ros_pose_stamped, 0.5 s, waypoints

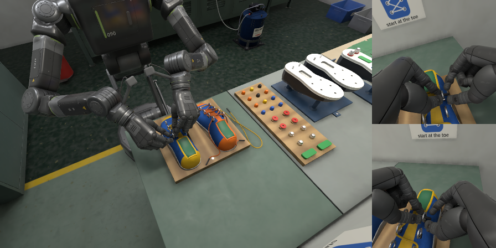R 604 -10 103, 11 67 -73, 99 -4 11, 3, tips 15 33 125, 16 60 125, 7 43 74, -10 40 66, -21 39 60. L 605 19 110, 20 -42 -89, -98 -10 -18, 0, tips 14 -35 125, 17 -49 125, 6 -44 66, -10 -41 59, -21 -41 53. Base. Camera 934 -85 604, -56 24 -80, 44 90 -4
right_pose: {position: {x: 0.6041, y: -0.0100, z: 0.1028}, orientation: {x: -0.658, y: -0.658, z: -0.296, w: 0.214}}
right_gripper: {position: 0.0033}
right_thumb: {thumb_x: 0.0147, thumb_y: 0.0334, thumb_z: 0.1246}
right_index: {index_x: 0.0158, index_y: 0.0601, index_z: 0.1253}
right_middle: {middle_x: 0.0065, middle_y: 0.0432, middle_z: 0.0741}
right_ring: {ring_x: -0.0095, ring_y: 0.0399, ring_z: 0.0657}
right_little: {little_x: -0.0210, little_y: 0.0391, little_z: 0.0596}
left_pose: {position: {x: 0.6046, y: 0.0191, z: 0.1099}, orientation: {x: 0.708, y: -0.664, z: 0.223, w: 0.084}}
left_gripper: {position: 0.0000}
left_thumb: {thumb_x: 0.0139, thumb_y: -0.0351, thumb_z: 0.1255}
left_index: {index_x: 0.0169, index_y: -0.0495, index_z: 0.1249}
left_middle: {middle_x: 0.0060, middle_y: -0.0440, middle_z: 0.0659}
left_ring: {ring_x: -0.0098, ring_y: -0.0410, ring_z: 0.0586}
left_little: {little_x: -0.0214, little_y: -0.0414, little_z: 0.0526}
base: {forward: 0.0000, left: 0.0000, turn_left: 0.000}

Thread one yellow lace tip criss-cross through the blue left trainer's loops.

right_pose: {position: {x: 0.6049, y: -0.0082, z: 0.1007}, orientation: {x: -0.659, y: -0.658, z: -0.297, w: 0.213}}
right_gripper: {position: 0.0000}
right_thumb: {thumb_x: 0.0147, thumb_y: 0.0393, thumb_z: 0.1246}
right_index: {index_x: 0.0158, index_y: 0.0560, index_z: 0.1252}
right_middle: {middle_x: 0.0065, middle_y: 0.0432, middle_z: 0.0742}
right_ring: {ring_x: -0.0095, ring_y: 0.0400, ring_z: 0.0657}
right_little: {little_x: -0.0208, little_y: 0.0391, little_z: 0.0597}
left_pose: {position: {x: 0.6046, y: 0.0190, z: 0.1101}, orientation: {x: 0.708, y: -0.665, z: 0.223, w: 0.084}}
left_thumb: {thumb_x: 0.0159, thumb_y: -0.0470, thumb_z: 0.1218}
left_index: {index_x: 0.0177, index_y: -0.0431, index_z: 0.1224}
left_middle: {middle_x: 0.0060, middle_y: -0.0440, middle_z: 0.0662}
left_ring: {ring_x: -0.0099, ring_y: -0.0411, ring_z: 0.0586}
left_little: {little_x: -0.0211, little_y: -0.0414, little_z: 0.0524}
base: {forward: 0.0000, left: 0.0002, turn_left: 0.000}
